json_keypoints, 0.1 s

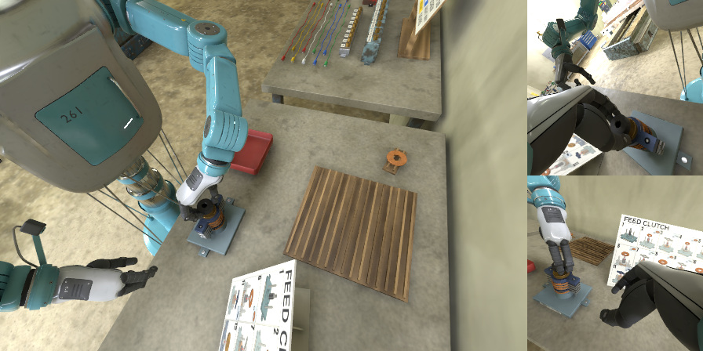R 454 -229 151, -5 50 -87, 99 14 2, 22, tips 15 21 124, 16 73 125, 6 44 75. L 480 -53 131, 0 0 -100, 38 93 0, 34, tips 15 -20 125, 21 -71 125, 4 -68 126. Base. Camera 769 -185 638, -33 45 -83, 87 48 -9
{"right": {"points": [460.7, -288.2, 254.5, 433.4, -231.5, 150.2, 475.0, -225.7, 150.9], "thumb": [15.2, 21.2, 123.9], "index": [15.7, 72.8, 125.4], "middle": [6.2, 43.6, 74.6]}, "left": {"points": [479.4, -52.7, 251.4, 489.9, -27.7, 131.4, 469.5, -77.7, 131.4], "thumb": [15.3, -20.0, 124.6], "index": [21.0, -70.7, 125.2], "middle": [3.8, -67.5, 125.6]}, "base": [0.0, 0.0, 0.000]}

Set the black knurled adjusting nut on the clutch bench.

{"right": {"points": [460.8, -288.1, 254.5, 433.3, -231.5, 150.2, 475.2, -225.6, 150.9], "thumb": [15.3, 20.9, 124.0], "index": [15.6, 73.0, 125.4], "middle": [6.9, 43.7, 74.3]}, "left": {"points": [479.7, -52.7, 253.5, 485.2, -35.0, 133.5, 474.7, -70.3, 133.5], "thumb": [15.8, -34.5, 121.6], "index": [21.0, -61.1, 123.7], "middle": [3.8, -65.0, 124.1]}, "base": [0.1, 0.0, 0.000]}
